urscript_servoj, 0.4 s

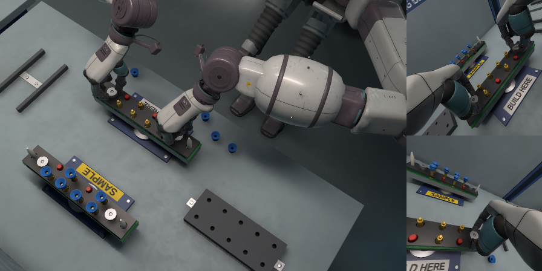R joints 142 46 -96 116 65 -89 89, 752 -142 102, 0 1 -100, 94 -33 0, 8, tips 20 38 152, 25 78 154, 9 55 80. L joints 139 47 -92 116 70 -70 54, 741 86 102, 1 2 -100, -94 33 0, 8, tips 23 -39 153, 24 -79 154, 9 -55 84. Torso joints 269. Base. Camera 1088 428 1058, -36 -27 -89, -63 78 2
servoj([2.4765, 0.7949, -1.6740, 2.0201, 1.1337, -1.5508, 1.5619]) # right
rq_move(238) # right
set_thumb([0.020, 0.038, 0.152]) # right
set_index([0.025, 0.078, 0.154]) # right
set_middle([0.009, 0.055, 0.080]) # right
servoj([2.4188, 0.8201, -1.6039, 2.0226, 1.2234, -1.2289, 0.9434]) # left
rq_move(239) # left
set_thumb([0.023, -0.039, 0.153]) # left
set_index([0.024, -0.079, 0.154]) # left
set_middle([0.009, -0.055, 0.084]) # left
set_torso([0.269])
set_base([0.000, 0.000, 0.0000])

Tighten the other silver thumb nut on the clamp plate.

servoj([2.4976, 0.6863, -1.6986, 1.9486, 1.1960, -1.7950, 1.9238]) # right
rq_move(255) # right
set_thumb([0.026, 0.060, 0.145]) # right
set_index([0.027, 0.059, 0.148]) # right
set_middle([0.009, 0.055, 0.079]) # right
servoj([2.3755, 0.8631, -1.5597, 1.9503, 1.4634, -1.0527, 0.4031]) # left
rq_move(255) # left
set_thumb([0.024, -0.057, 0.148]) # left
set_index([0.026, -0.063, 0.149]) # left
set_middle([0.009, -0.056, 0.078]) # left
set_torso([0.267])
set_base([0.000, 0.000, -0.0001])
